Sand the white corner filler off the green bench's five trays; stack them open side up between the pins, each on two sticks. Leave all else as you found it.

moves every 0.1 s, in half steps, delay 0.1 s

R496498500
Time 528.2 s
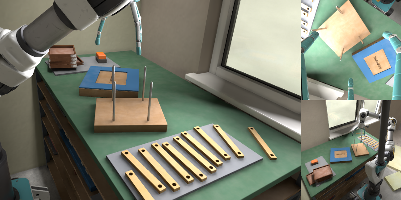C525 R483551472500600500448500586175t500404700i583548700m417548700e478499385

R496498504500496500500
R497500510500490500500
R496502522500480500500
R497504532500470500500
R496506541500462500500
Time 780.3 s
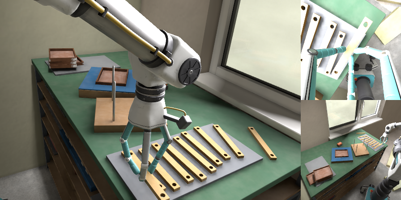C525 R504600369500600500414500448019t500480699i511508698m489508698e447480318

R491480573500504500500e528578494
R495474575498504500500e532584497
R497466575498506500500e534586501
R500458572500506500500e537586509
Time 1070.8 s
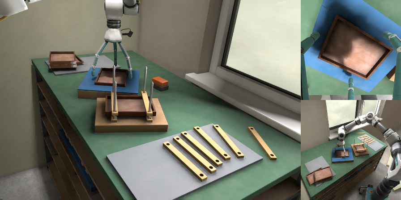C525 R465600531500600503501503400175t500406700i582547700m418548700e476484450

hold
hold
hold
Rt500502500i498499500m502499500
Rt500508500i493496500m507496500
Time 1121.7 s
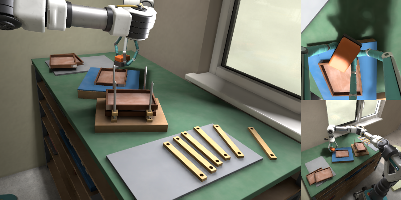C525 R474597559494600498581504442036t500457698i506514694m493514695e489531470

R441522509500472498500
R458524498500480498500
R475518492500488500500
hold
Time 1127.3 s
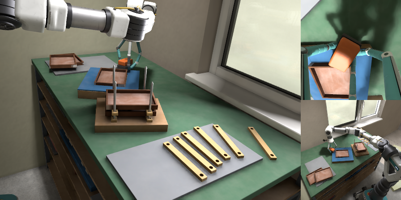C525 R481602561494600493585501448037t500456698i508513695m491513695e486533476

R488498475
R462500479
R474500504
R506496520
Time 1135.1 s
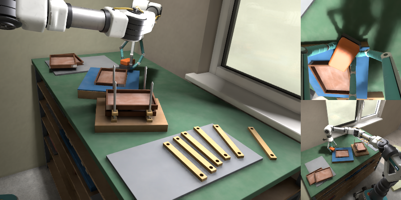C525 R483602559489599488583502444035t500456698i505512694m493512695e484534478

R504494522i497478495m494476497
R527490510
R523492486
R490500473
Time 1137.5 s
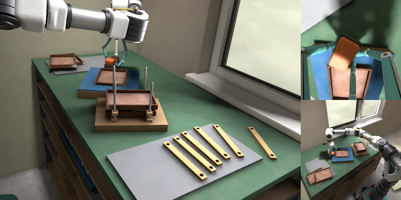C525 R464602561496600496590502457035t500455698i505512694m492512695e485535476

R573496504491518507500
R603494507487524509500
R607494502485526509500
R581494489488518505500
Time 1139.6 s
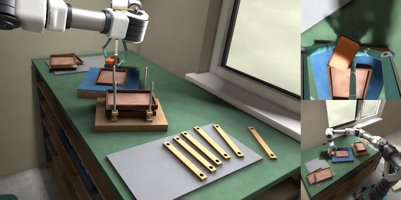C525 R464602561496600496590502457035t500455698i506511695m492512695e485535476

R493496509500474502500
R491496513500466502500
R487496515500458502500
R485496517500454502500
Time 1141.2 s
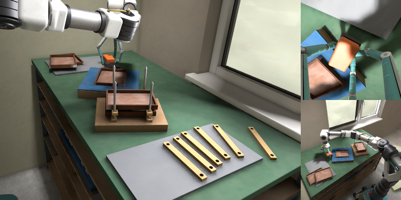C525 R458602572496600493590506543035t500455698i506512694m492512695e477537489

R498496498500498500500
hold
hold
hold
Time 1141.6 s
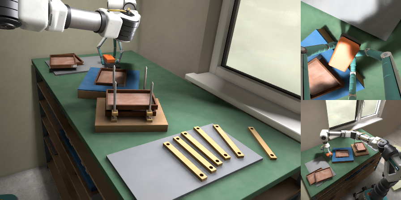C525 R458602572496600493589506545035t500455698i506512694m492512695e477537489

R476494480490490495500
R455494464481482492500
R449494448481482492500
R467496445
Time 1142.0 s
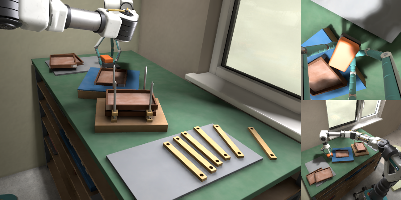C525 R454602568500599487587507549035t500455698i506512694m491512695e475537490

R510498455
R542504474
R525502506
R492496523
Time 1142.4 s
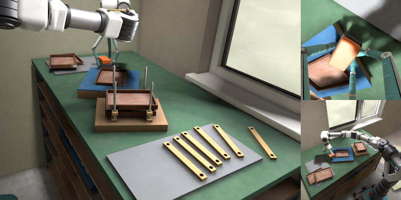C525 R455602563501599484586507551035t500455698i506512694m491512695e477537488

R469490511
R471492487
R507498471
R536502479500500500500
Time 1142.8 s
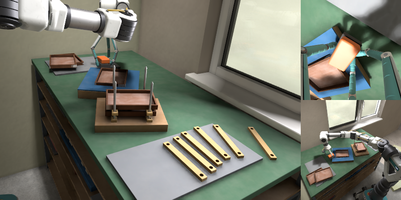C525 R452602564502599483585507551035t500455698i505512694m491512695e475538490

R521500508
R492496525i500476495m499479496
R469492511
R472492484
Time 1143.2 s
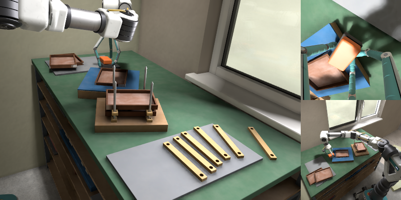C525 R454602565501599483585508551035t500455698i505512694m490511695e476537490

R507498471
R536502479
R521500508
R490496525
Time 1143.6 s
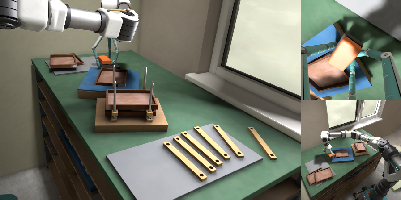C525 R455602563501599483586507551036t500455698i505512694m490511695e477537488

R467490511
R471492487
R507498471
R538502478
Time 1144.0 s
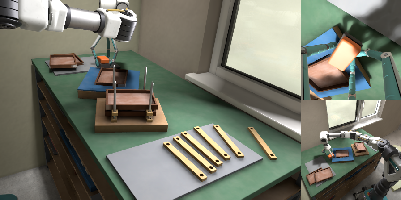C525 R452602564502599483585508551035t500455698i505512694m490511695e475538490

R521500508
R492496525t500541490i501476496
R467492511
R472492484
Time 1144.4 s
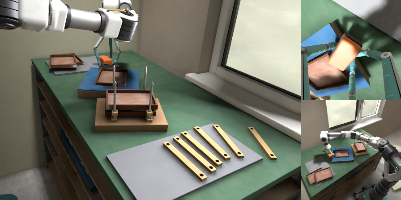C525 R454602565501599483585508551035t500455698i505512694m491511695e476538490

R507498471
R536502479
R521500508
R492496525
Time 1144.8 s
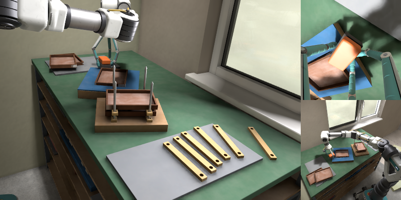C525 R455602563501599483586507551036t500455698i505512695m490511695e477537488

R469490511
R471492487
R507498471
R536502479
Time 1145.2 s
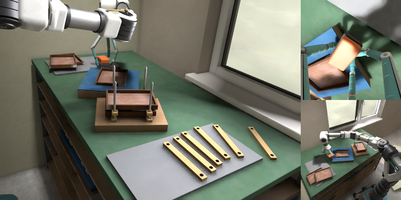C525 R452602564502599483585508551035t500455698i505512695m490511695e475538490

R521500508
R490496525
R467492511
R472492484
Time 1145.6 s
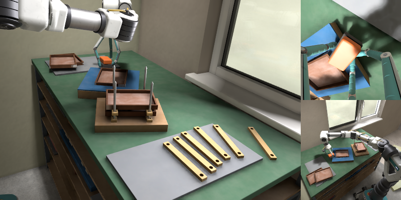C525 R454602565501599483585508551035t500455698i505512695m490511695e476538490

R507498471
R536502479
R521500508
R492496525
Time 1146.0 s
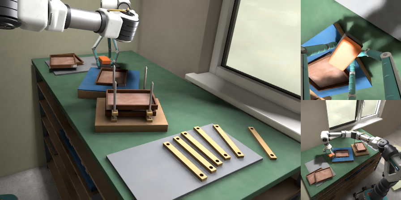C525 R455602563501599483586507551036t500455698i505512695m490511695e477537488

R469490511i502476495m500478496
R473492486
R507498471
R536502479
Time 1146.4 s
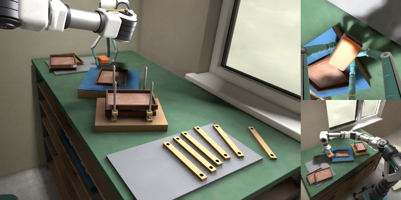C525 R452602563502599483585508551035t500455698i505512695m491511695e475538490

R521500508
R490496525
R467492511
R471492485
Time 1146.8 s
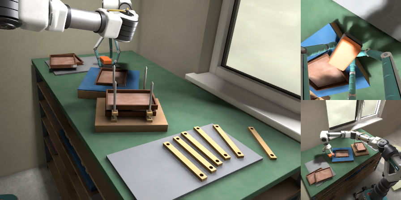C525 R454602565501599483585508551035t500455698i505512694m491511695e476538490

R507498471
R536502479
R521500508
R492496525
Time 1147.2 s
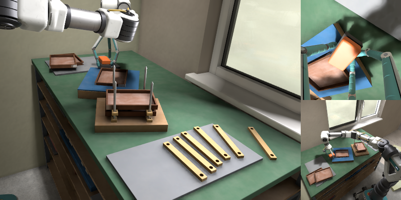C525 R455602562501599483586507551035t500455698i505512694m491511695e477537488

R469490511
R473492486
R507498471
R536502479
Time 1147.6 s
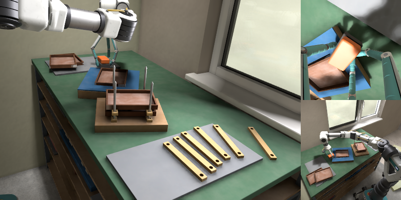C525 R452602563502599483585508551035t500455698i505512694m491511695e475538490

R521500508
R490496525
R467490511
R471492487
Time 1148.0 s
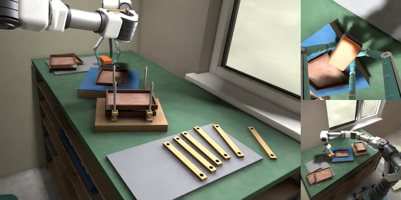C525 R454602565501599483585508551035t500455698i505512694m491511695e476538490

R507498471
R541502482502502500500
R544502524510508505500
R533498559519516508500
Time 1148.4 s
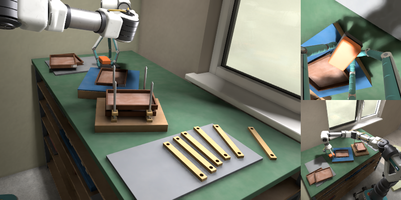C525 R455602563501599484586507551035t500455698i505512694m491511695e477537488

R514492561519514508500
Ri503476496m501478495
hold
hold
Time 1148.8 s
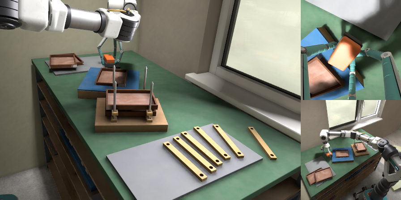C525 R458602572496600492589507546035t500455698i506512694m491511695e476537489

hold
R498496498
R491496491496494498500
R476494480487482493500
R465494471481474490500
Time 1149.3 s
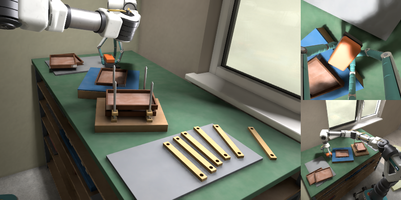C525 R458602572497600492589507546035t500455698i506512694m491511695e476537489

R463494471481474490500
R471494468487480493500
R478496460
R498498460496496498500
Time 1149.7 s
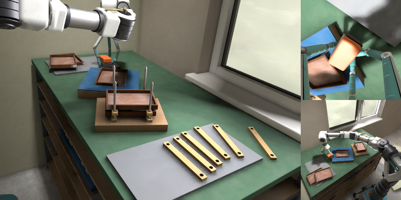C525 R453602567504598482582507557035t500455698i506512694m491511695e473537493

R529504467
R534502493
R505498516
R477492516
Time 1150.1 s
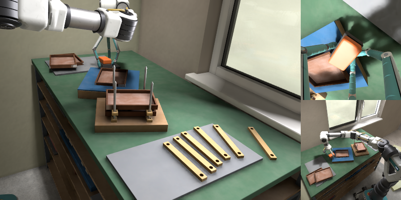C525 R455602563504598481581507558036t500455698i506512695m492511695e476537490

R466490499
R488496479
R528502473
R533502491
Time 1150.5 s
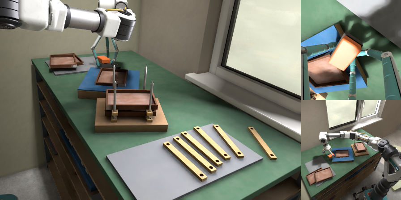C525 R452602563505598481581508558036t500455698i506512695m492511695e475538491

R505498516
R477494516500498500500
R466490499
R490494479
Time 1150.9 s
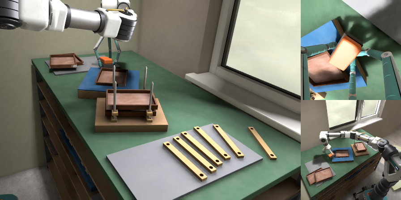C525 R454602564504598481581508558036t500455698i506512695m492511695e474537492

R528500473
R534502493
R504498518
R477494516
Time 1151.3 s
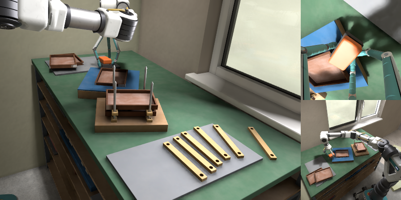C525 R455602563504598482581507558036t500455698i507513695m492511695e476537489

R464490499i501476495m499478496
R488496479
R528502473
R533502491
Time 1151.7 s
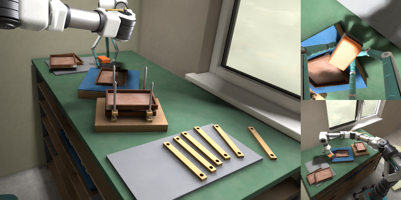C525 R452602563505598481581508559036t500455698i506512694m492511695e475538491

R506498518
R475492516
R464490499
R488494479
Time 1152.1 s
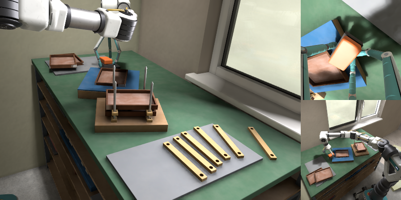C525 R455602564504598481581508558036t500455698i506512694m492511695e474537492

R528502473
R533502491
R505498516
R477494516
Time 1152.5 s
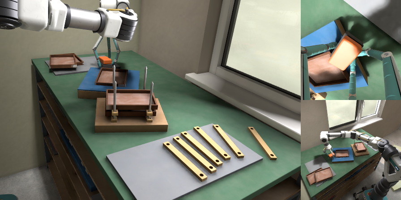C525 R455602563504598482581507558036t500455698i507513694m492511695e476537489

R466490501
R484494481
R516502472
R535502493504506504500
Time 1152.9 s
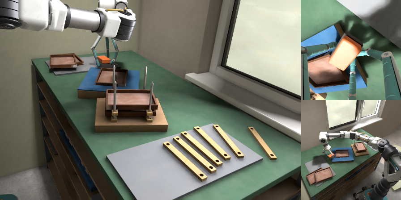C525 R452602563505598481581508559036t500455698i506512694m492511695e475538491

R536500525513520507500
R528496544517528509500
R517492551519528508500
R510492539515520507500
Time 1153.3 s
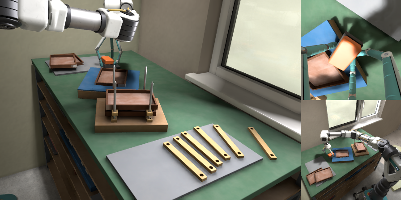C525 R457603566500599486585507552036t500455698i506512694m492511695e477537489

R504494522
hold
R498496500502502500500
hold
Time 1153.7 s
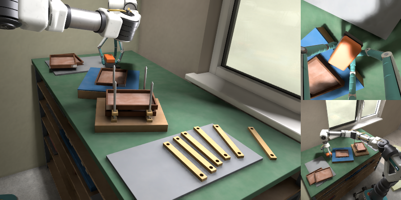C525 R459602572496600492589507545036t500455698i506512694m492511695e476537489

hold
R493484487500496500500
R484474475500490500500
R470466457502480498500
